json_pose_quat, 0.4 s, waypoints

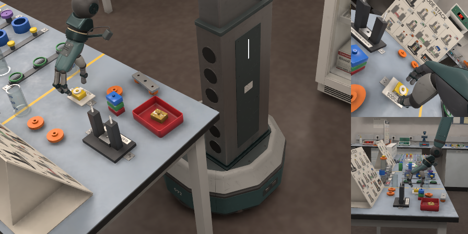R 11 581 906, 0 0 -100, -6 100 0, 44, tips 15 17 125, 21 76 126, 4 76 125. Base. Camera -1065 1089 1826, 56 -45 -69, -70 -71 -10
{"arm": {"position": [0.011, 0.581, 0.906], "rotation": [0.001, -0.031, 1.000, -0.001], "gripper": 0.044, "thumb": [0.015, 0.017, 0.125], "index": [0.021, 0.076, 0.126], "middle": [0.004, 0.076, 0.125]}, "base": [0.000, 0.000, 0.000]}

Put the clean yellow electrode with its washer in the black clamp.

{"arm": {"position": [0.010, 0.581, 0.883], "rotation": [0.001, -0.031, 1.000, 0.000], "thumb": [0.016, 0.017, 0.125]}}
